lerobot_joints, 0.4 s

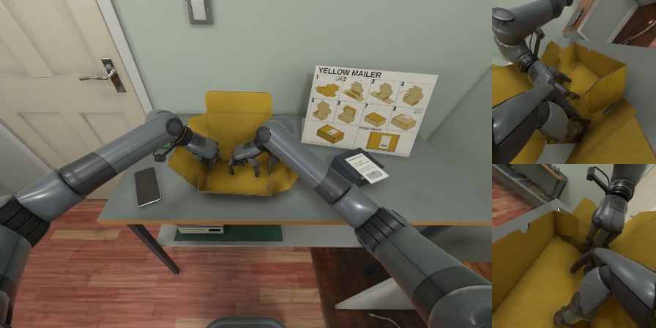R joints 43 22 -36 85 65 -73 -35, 594 10 18, 1 3 -100, 18 98 3, 52, tips 19 -5 123, 27 84 126, 6 44 74, -13 40 65. L joints 45 52 -44 97 88 -62 -60, 606 128 47, 27 -1 -96, 7 100 1, 0, tips 17 -37 123, 24 -52 125, 6 -51 124, -14 -42 57. Torso joints 620. Base. Head 0 47. Camera 124 -1 555, 69 0 -73, 0 -100 0
{"right_j1.pos": 42.6, "right_j2.pos": 22.0, "right_j3.pos": -36.0, "right_j4.pos": 85.2, "right_j5.pos": 65.3, "right_j6.pos": -72.8, "right_j7.pos": -35.0, "right_grip.pos": 55, "right_thumb_x.pos": 19.1, "right_thumb_y.pos": -4.9, "right_thumb_z.pos": 122.8, "right_index_x.pos": 26.9, "right_index_y.pos": 84.3, "right_index_z.pos": 125.6, "right_middle_x.pos": 5.6, "right_middle_y.pos": 43.8, "right_middle_z.pos": 73.6, "right_ring_x.pos": -13.2, "right_ring_y.pos": 40.4, "right_ring_z.pos": 65.2, "left_j1.pos": 44.7, "left_j2.pos": 51.9, "left_j3.pos": -43.7, "left_j4.pos": 96.9, "left_j5.pos": 88.4, "left_j6.pos": -62.1, "left_j7.pos": -59.6, "left_grip.pos": 0, "left_thumb_x.pos": 17.2, "left_thumb_y.pos": -37.0, "left_thumb_z.pos": 123.5, "left_index_x.pos": 23.9, "left_index_y.pos": -52.2, "left_index_z.pos": 125.5, "left_middle_x.pos": 5.6, "left_middle_y.pos": -51.0, "left_middle_z.pos": 123.7, "left_ring_x.pos": -13.5, "left_ring_y.pos": -42.3, "left_ring_z.pos": 56.7, "t1.pos": 620.1, "forward.pos": 0.0, "left.pos": 0.0, "turn_left.pos": 0.0, "pan.pos": 0.0, "tilt.pos": 47.0}

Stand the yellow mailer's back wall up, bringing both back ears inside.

{"right_j1.pos": 42.3, "right_j2.pos": 21.2, "right_j3.pos": -37.3, "right_j4.pos": 82.8, "right_j5.pos": 64.9, "right_j6.pos": -71.8, "right_j7.pos": -36.4, "right_grip.pos": 54, "right_thumb_x.pos": 17.0, "right_thumb_y.pos": 0.1, "right_thumb_z.pos": 124.1, "right_index_x.pos": 28.3, "right_index_y.pos": 93.3, "right_index_z.pos": 125.3, "right_middle_x.pos": 5.6, "right_middle_y.pos": 43.8, "right_middle_z.pos": 73.7, "right_ring_x.pos": -13.2, "right_ring_y.pos": 40.4, "right_ring_z.pos": 65.3, "left_j1.pos": 44.9, "left_j2.pos": 51.1, "left_j3.pos": -44.1, "left_j4.pos": 95.2, "left_j5.pos": 89.0, "left_j6.pos": -62.5, "left_j7.pos": -60.6, "left_grip.pos": 0, "left_thumb_x.pos": 20.3, "left_thumb_y.pos": -51.7, "left_thumb_z.pos": 118.5, "left_index_x.pos": 22.8, "left_index_y.pos": -41.5, "left_index_z.pos": 121.3, "left_middle_x.pos": 5.6, "left_middle_y.pos": -49.8, "left_middle_z.pos": 123.4, "left_ring_x.pos": -13.5, "left_ring_y.pos": -42.8, "left_ring_z.pos": 56.8, "t1.pos": 618.8, "forward.pos": 0.0, "left.pos": 0.0, "turn_left.pos": 0.0, "pan.pos": 0.0, "tilt.pos": 47.0}
